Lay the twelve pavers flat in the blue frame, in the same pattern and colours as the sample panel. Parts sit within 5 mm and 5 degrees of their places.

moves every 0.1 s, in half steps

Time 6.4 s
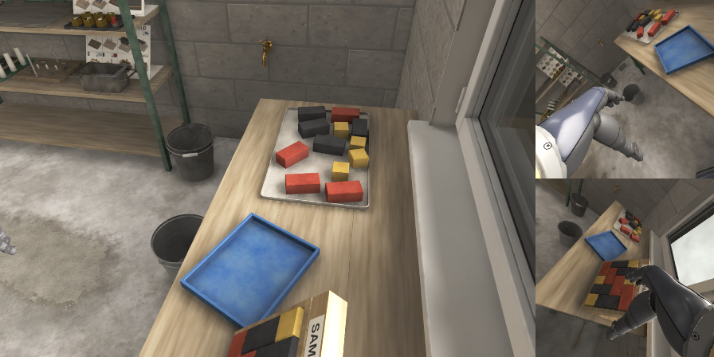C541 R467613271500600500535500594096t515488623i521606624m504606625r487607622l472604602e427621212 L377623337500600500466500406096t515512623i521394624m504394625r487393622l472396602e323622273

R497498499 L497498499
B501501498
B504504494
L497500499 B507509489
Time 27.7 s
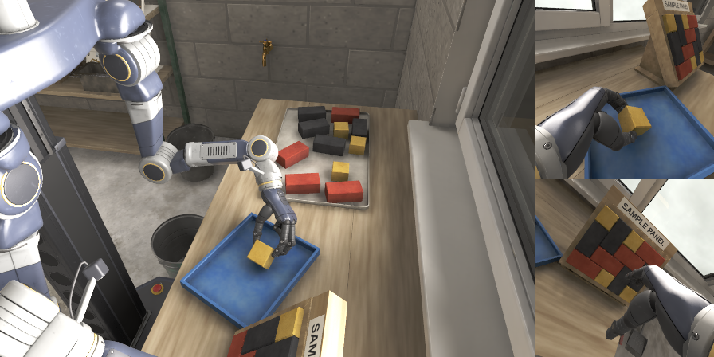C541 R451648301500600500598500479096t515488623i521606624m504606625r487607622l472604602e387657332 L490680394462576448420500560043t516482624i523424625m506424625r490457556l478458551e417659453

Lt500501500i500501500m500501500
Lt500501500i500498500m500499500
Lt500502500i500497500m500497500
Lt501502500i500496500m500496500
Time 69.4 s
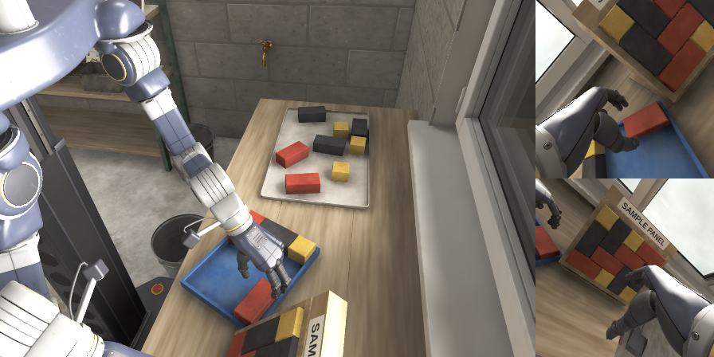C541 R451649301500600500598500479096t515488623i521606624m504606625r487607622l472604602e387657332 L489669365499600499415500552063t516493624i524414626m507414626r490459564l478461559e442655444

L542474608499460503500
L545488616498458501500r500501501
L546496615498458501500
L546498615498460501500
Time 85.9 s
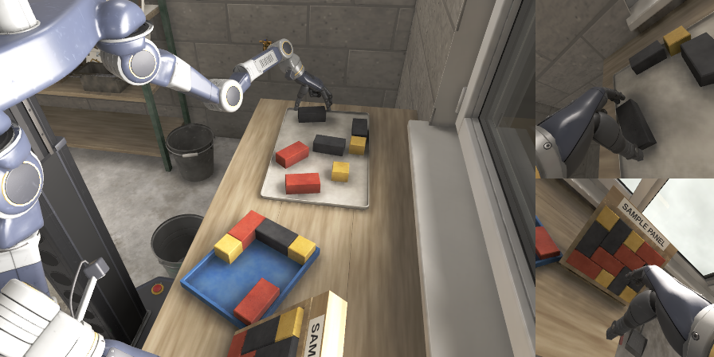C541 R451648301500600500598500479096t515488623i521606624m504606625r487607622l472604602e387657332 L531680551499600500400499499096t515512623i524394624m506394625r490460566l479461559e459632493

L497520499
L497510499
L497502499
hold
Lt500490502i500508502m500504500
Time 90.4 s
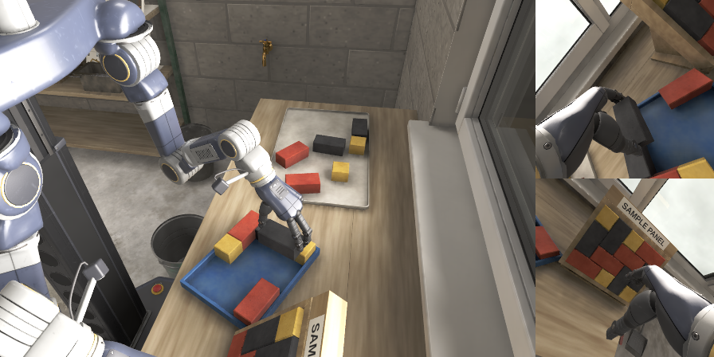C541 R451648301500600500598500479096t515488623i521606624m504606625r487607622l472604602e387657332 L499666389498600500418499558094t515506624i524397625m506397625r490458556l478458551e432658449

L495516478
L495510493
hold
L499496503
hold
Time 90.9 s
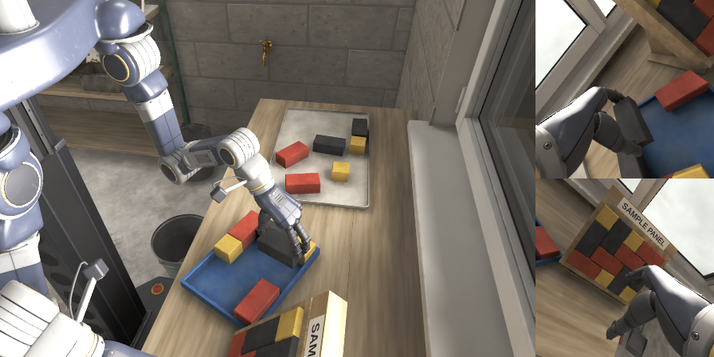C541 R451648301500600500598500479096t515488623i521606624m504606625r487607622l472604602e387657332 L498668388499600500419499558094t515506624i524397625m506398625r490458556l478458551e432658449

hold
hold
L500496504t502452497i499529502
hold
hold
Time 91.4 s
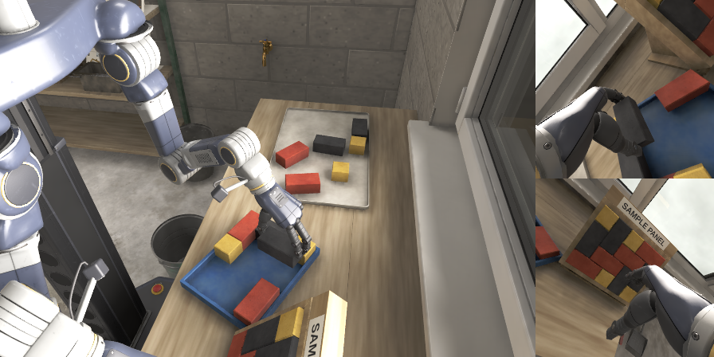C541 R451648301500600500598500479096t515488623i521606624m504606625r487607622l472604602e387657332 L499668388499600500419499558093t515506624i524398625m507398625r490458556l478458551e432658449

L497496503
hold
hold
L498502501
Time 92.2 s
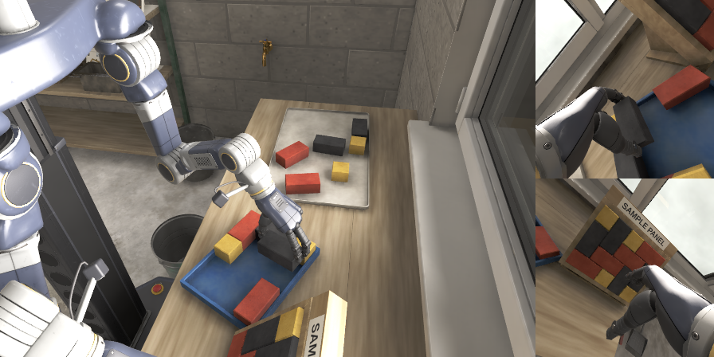C541 R451648301500600500598500479096t515488623i521606624m504606625r487607622l472604602e387657332 L498673388499600500419499558093t514507624i524398625m507398625r490458556l478458551e430659450

L495524504
L497522503t504451498i498528503
L499520503
L501520502
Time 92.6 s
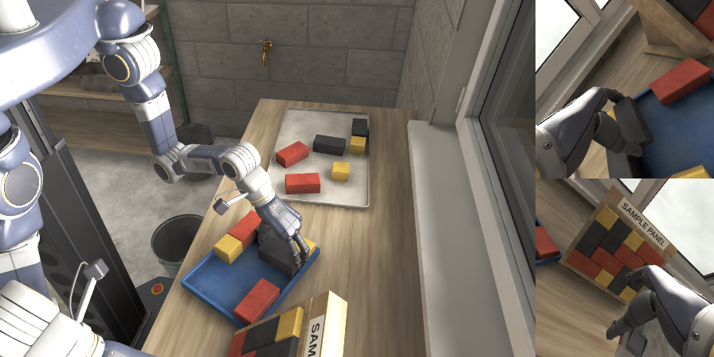C541 R451648301500600500598500479096t515488623i521606624m504606625r487607622l472604602e387657332 L498678388499600500419499558094t515507624i524398625m507398625r490458556l478458551e426659451

L505518502
L505510502
L503502503
L502500504
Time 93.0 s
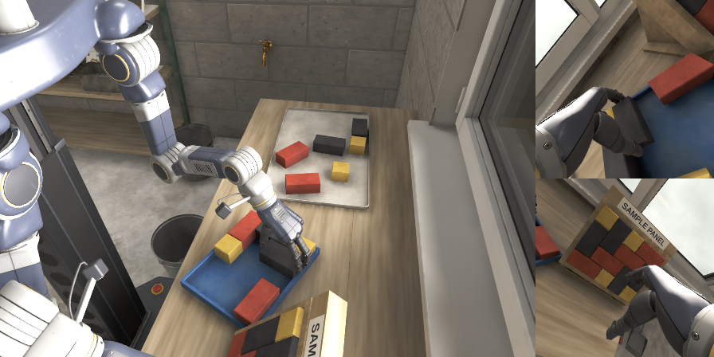C541 R451648301500600500598500479096t515488623i521606624m504606625r487607622l472604602e387657332 L499681388499600500419499559094t516507624i524398625m507398625r490458556l478458551e426659452

hold
hold
L499496503500500500500
hold
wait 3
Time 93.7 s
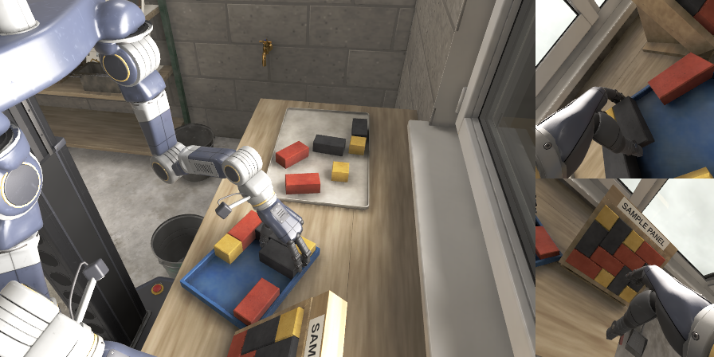C541 R451648301500600500598500479096t515488623i521606624m504606625r487607622l472604602e387657332 L499681388499600500419499559094t516507624i524398625m507398625r490458556l478458551e426659452

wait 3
L499500503t501465501i498520503m499516501
L501500502t500490502i499506502m500505501
L501502502t500501500i500499500m500499500
Lt500502500i500498500m500498500
Lt500502500i500497500m500496500
Lt500502499i500497499m500497500
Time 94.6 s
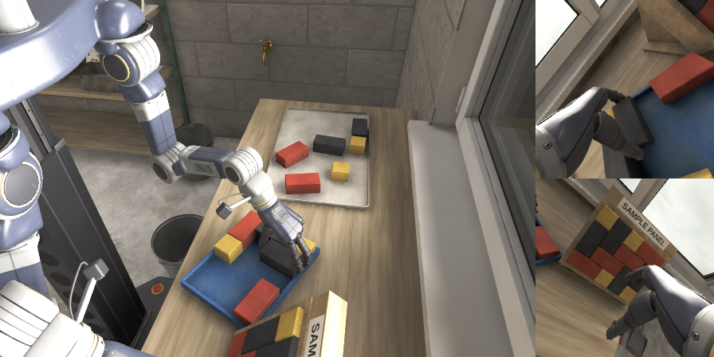C541 R451648301500600500598500479096t515488623i521606624m504606625r487607622l472604602e387657332 L499681388499600500419499559096t516511623i525394624m507396626r490458556l478458551e426659452

L499500503
hold
hold
Li500498499
L498494501
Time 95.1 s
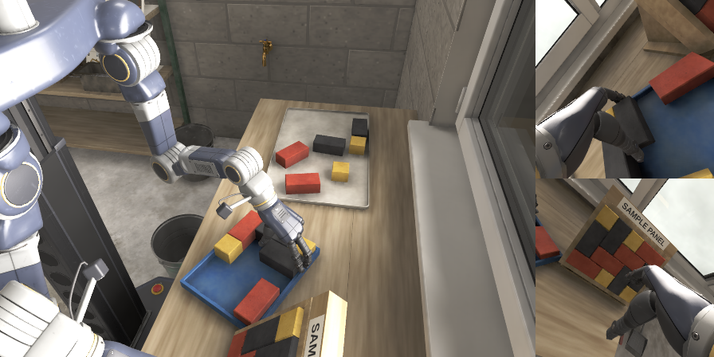C541 R451648301500600500598500479096t515488623i521606624m504606625r487607622l472604602e387657332 L499681389499600500419499559096t516513622i525394624m507394626r490458556l478458551e426659452

L498478501
L500460506500498500500i500497499
L510446524502496499500i500497499r500501502l500501501
L523444547503496497500t499491502i499505501m499505500r500502510l501503509
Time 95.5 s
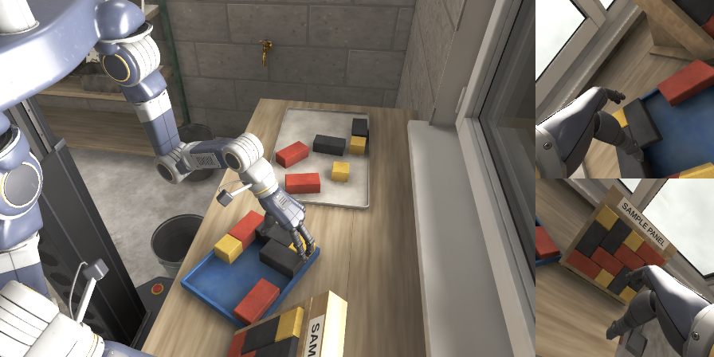C541 R451648301500600500598500479096t515488623i521606624m504606625r487607622l472604602e387657332 L501671392500600501418499557096t516512622i524393624m507394626r490458557l478459552e429659451

L539456575505492496500t499484502i499512501m499512500
L551472598507490495500i499513501
L554484607507490495500i500511500m500511500l500500502
L555494609507490497500t500495500i500505500m500510500
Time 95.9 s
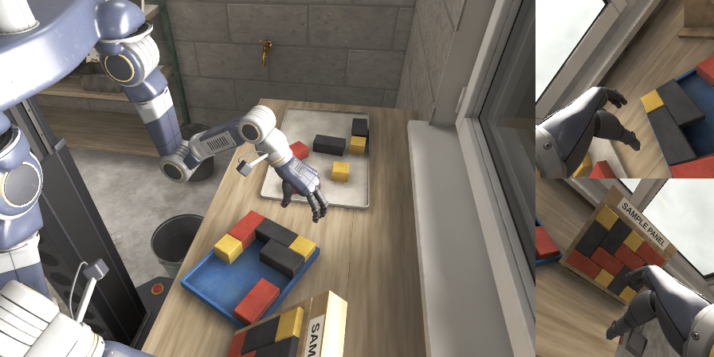C541 R451648301500600500598500479096t515488623i521606624m504606625r487607622l472604602e387657332 L513666414503600506414499551072t515496627i523409625m506408626r490460566l479461560e432658451

L555498609507490497500t500499499i500505500m500505500
L555498609507490495500t500500498i500504500m500505500
L554500607507490495500i500504500m500504500
L556500607509490494500t501484500i500511500m500512499r500500498l500499498
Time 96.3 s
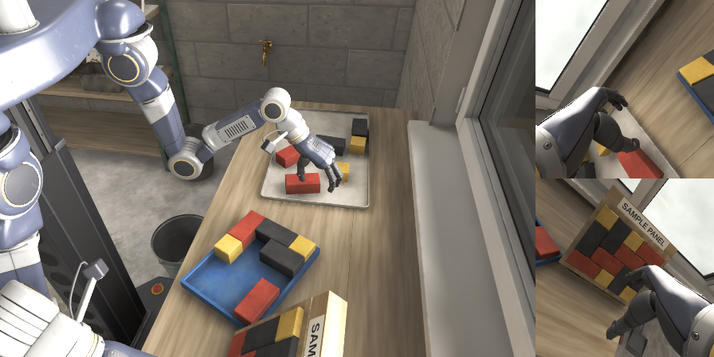C541 R451648301500600500598500479096t515488623i521606624m504606625r487607622l472604602e387657332 L525666438505599511410499544065t515494625i523414625m506415626r490459566l479461560e436657453

L556500607509490494500t500498500i500502500m500502500r500501500l500499500
L557498609507490495500t500483499i500508500m500507499r500500499l500499498
L555498609507490497500t499506499i500495500m500494500r500500501l501500501
L554498607509490496500
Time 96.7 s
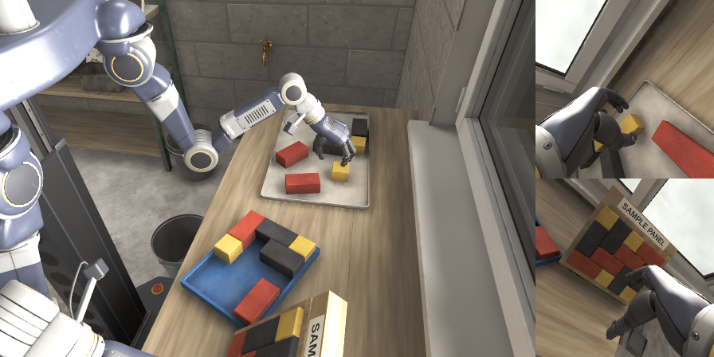C541 R451648301500600500598500479096t515488623i521606624m504606625r487607622l472604602e387657332 L538666463506598517407499537052t515485624i523418626m506418625r490460565l479461559e445654457

L556498607509490494500
L556498607509490494500t500504500
L554498607507490497500
L556498607507490497500
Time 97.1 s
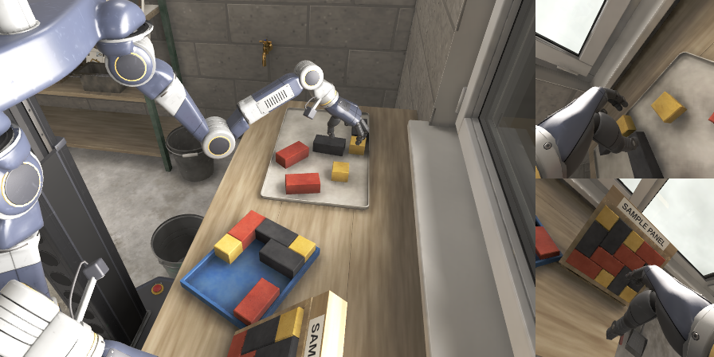C541 R451648301500600500598500479096t515488623i521606624m504606625r487607622l472604602e387657332 L549666484506597523405499531063t515492624i523414626m506414625r490460566l479461560e456648464

L556498607509490496500
L555500605509490496500
L552502602509490496500
L548504593509490496500
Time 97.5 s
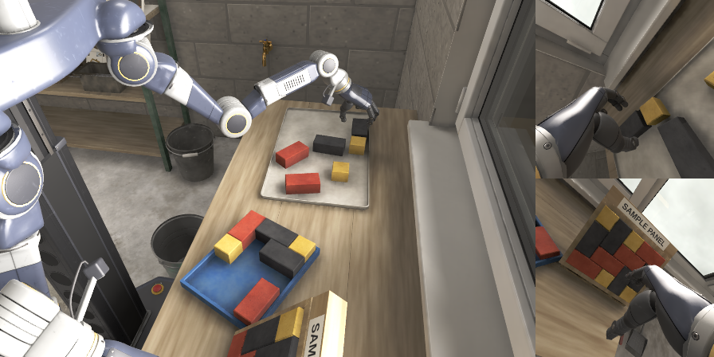C541 R451648301500600500598500479096t515488623i521606624m504606625r487607622l472604602e387657332 L563667511506595530403499522063t515492624i523414626m506414625r490460566l479461560e467638473

L539514575507492495500
L529522555505494496500
L517526532504496498500
L507522512504498499500
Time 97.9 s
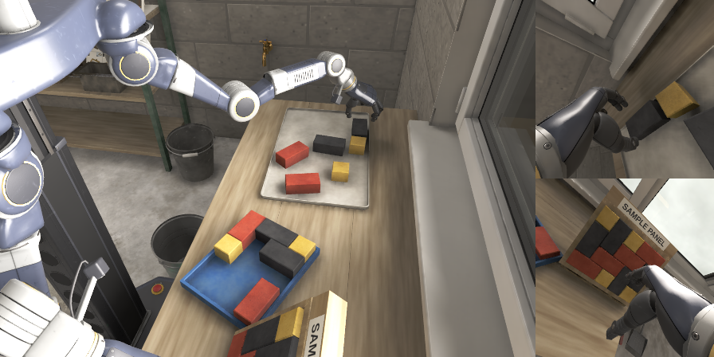C541 R451648301500600500598500479096t515488623i521606624m504606625r487607622l472604602e387657332 L569672522506594533402499519063t515492624i523414626m506414625r490460566l479461560e472629479

L501512502
hold
hold
hold
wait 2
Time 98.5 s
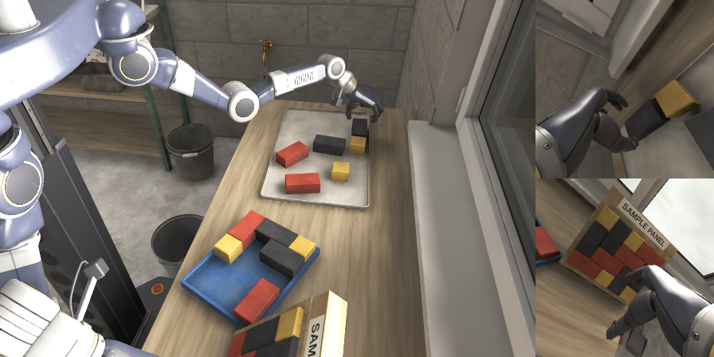C541 R451648301500600500598500479096t515488623i521606624m504606625r487607622l472604602e387657332 L569673522506594534402500518063t515492624i523414626m506414625r490460566l479461560e472629479

L497498497
hold
L499498496
hold
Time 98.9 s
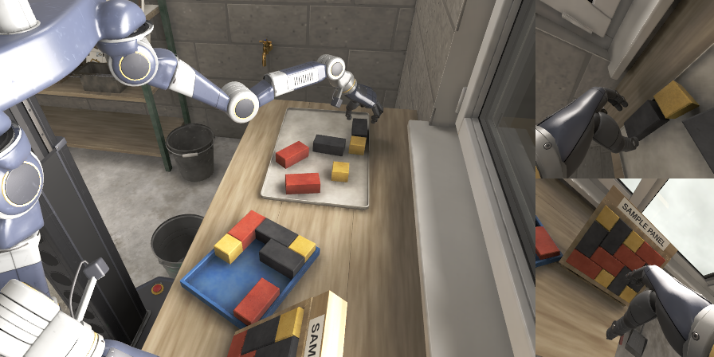C541 R451648301500600500598500479096t515488623i521606624m504606625r487607622l472604602e387657332 L569673521506594534402500518063t515492624i523414626m506414625r490460566l479461560e472629478

hold
L498500501
L498512501
L497526499t500499500
L496534500t500492500i500503500m500503500l500500499
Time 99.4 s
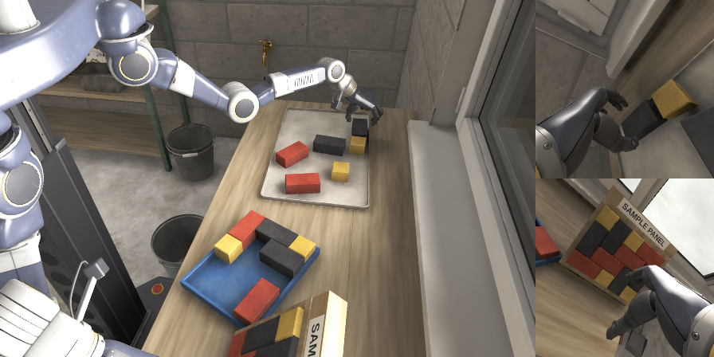C541 R451648301500600500598500479096t515488623i521606624m504606625r487607622l472604602e387657332 L569676521506594534402500518063t515492624i523414626m506414625r490460566l479461560e472630478

L497534499t500496500l500501500
L498524501t500489500i500511500m500511500
L497514499t500489500i500512500m500512500
L497504499t500489500i500512500m500512500
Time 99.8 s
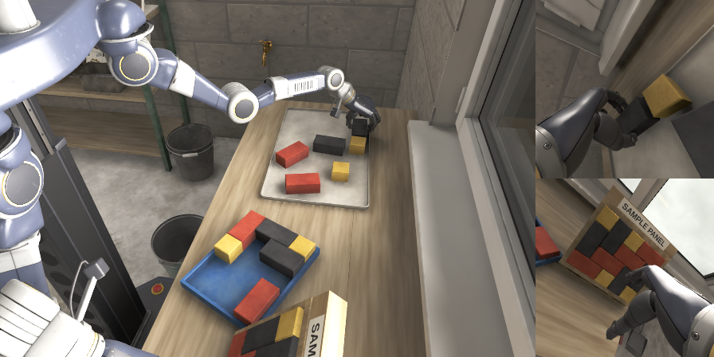C541 R451648301500600500598500479096t515488623i521606624m504606625r487607622l472604602e387657332 L569682522506594534402500518049t515485624i523421626m506421625r490460566l479461560e471630478

Lt501492499i500502499m500502499l500499499
Lt503475494i499509498m500509497r500500497l500499498
Lt505459486i498517495m499516493l501500497
Lt505459485i498519495m499519493r500500497l501500497
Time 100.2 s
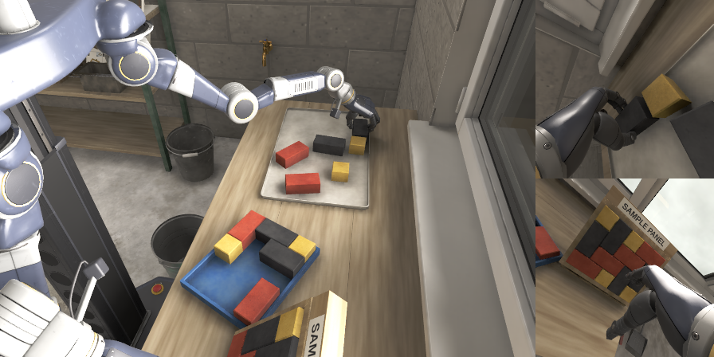C541 R451648301500600500598500479096t515488623i521606624m504606625r487607622l472604602e387657332 L569682521506594534402500518043t515481624i523423625m506423625r490460563l479461557e471630478

Lt505457484i498524494m499523492r500500497
L498496501t505458484r500500497l501500497
L498480501r500500497
L497456499r500500497l500500498
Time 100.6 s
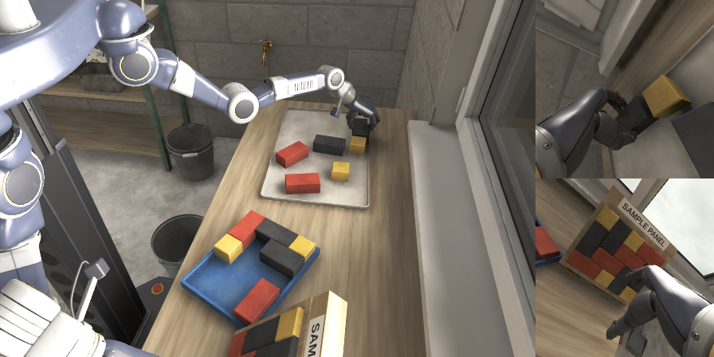C541 R451648301500600500598500479096t515488623i521606624m504606625r487607622l472604602e387657332 L569682521505594533402499518043t516481625i523423625m506424625r490460560l480461555e471630478

L492428490501504497500t503458483r500499497l500500498
L481414473499510498500
L459430441500522500500
L441452412500534500500r499499498l500499499
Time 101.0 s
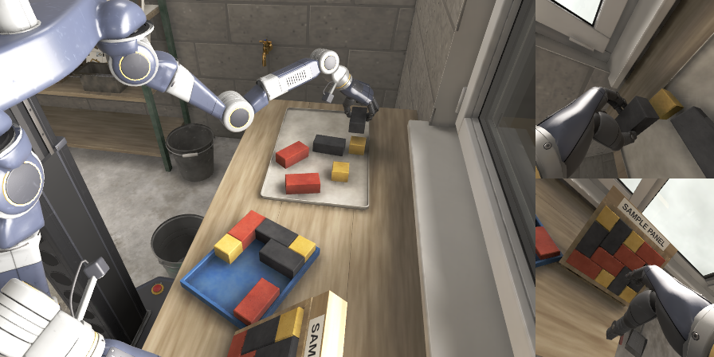C541 R451648301500600500598500479096t515488623i521606624m504606625r487607622l472604602e387657332 L565666515509594533404500527043t516481624i523424625m506424625r490459558l479461553e468635476

L430474397500540500500
L426486392500540500500
L423494391500540500500
L423496391498542501500r500498499l500499499
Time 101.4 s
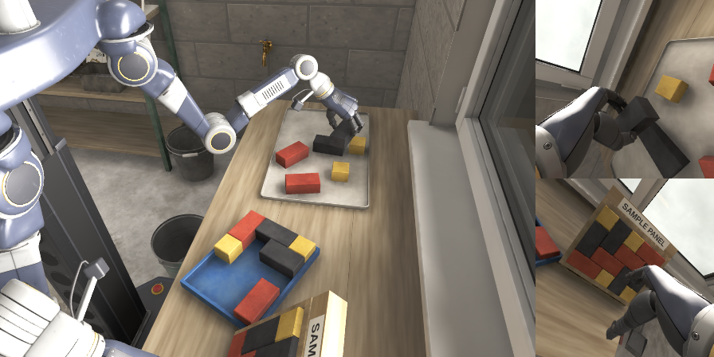C541 R451648301500600500598500479096t515488623i521606624m504606625r487607622l472604602e387657332 L547663489520594528418500558043t516481624i523424625m506424625r490459556l479460552e455647468

L423498391499542503500
L423498391501542502500
L425498390498540501500
L425498390498540501500
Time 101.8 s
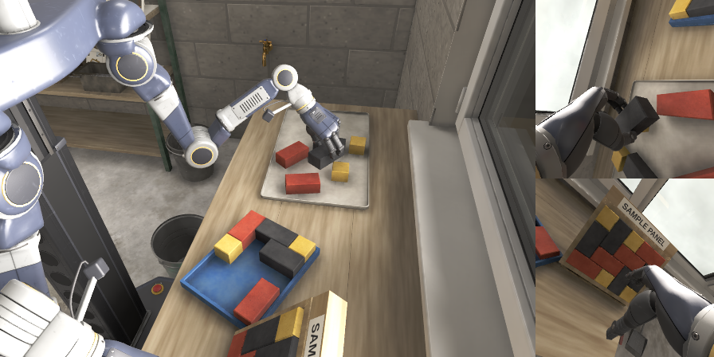C541 R451648301500600500598500479096t515488623i521606624m504606625r487607622l472604602e387657332 L533663467527594522437500578043t516481624i523424625m506424625r490457556l478459551e443654462

L423496391498542501500
L423496391498542501500
L426498392500540500500
L426498392500540500500
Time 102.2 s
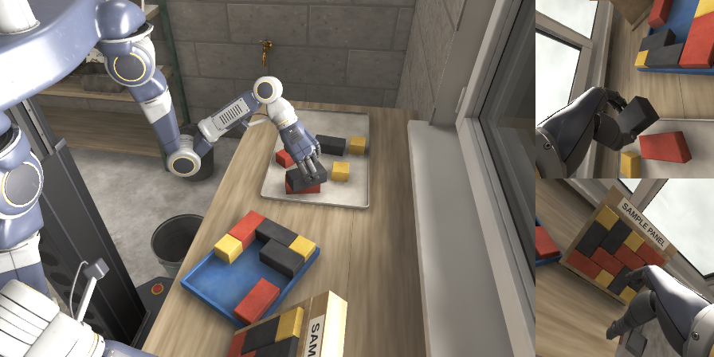C541 R451648301500600500598500479096t515488623i521606624m504606625r487607622l472604602e387657332 L517663443532594513464500593043t516481624i523424625m506424625r490457556l478459551e433658457

L424498393499542503500
L425498394499542503500
L427498394498540501500t502458484l500499500
L427498394498540501500
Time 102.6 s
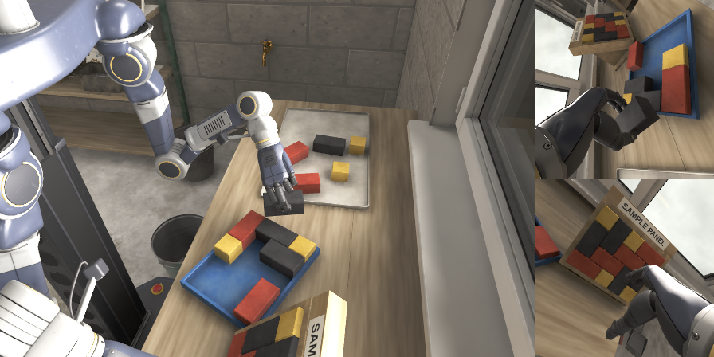C541 R451648301500600500598500479096t515488623i521606624m504606625r487607622l472604602e387657332 L499663415534594501499500600043t515481624i523424625m506424625r490457556l478458551e426659455

L427498394500540500500
L428496396500540500500
L426496396498540501500
L428496397498540501500
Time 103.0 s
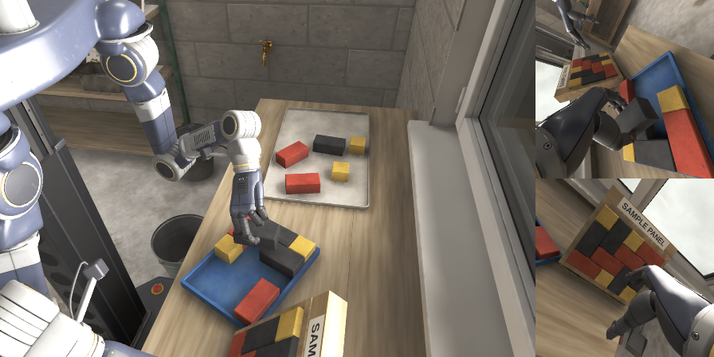C541 R451648301500600500598500479096t515488623i521606624m504606625r487607622l472604602e387657332 L483663391532594491530499595043t515481624i523424625m506424625r490457556l478458551e427659454

L432498400498538501500
L434500406498536501500
L442504420498532501500
L456508438498526501500
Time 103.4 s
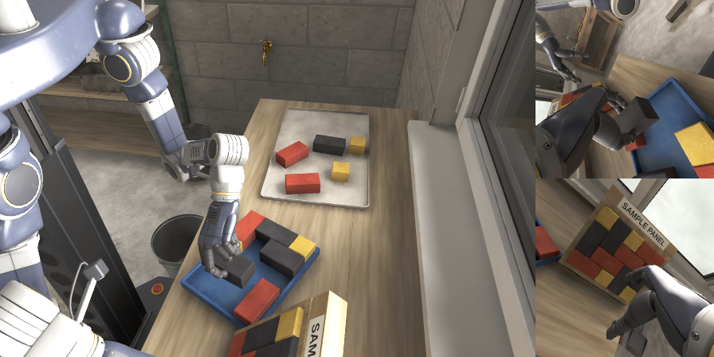C541 R451648301500600500598500479096t515488623i521606624m504606625r487607622l472604602e387657332 L469665370528594482554500584043t515481624i523424625m506424625r490457556l478458551e434658451

L473514459498518501500
L485516478497510499500
L493510492
L498502501500502500500
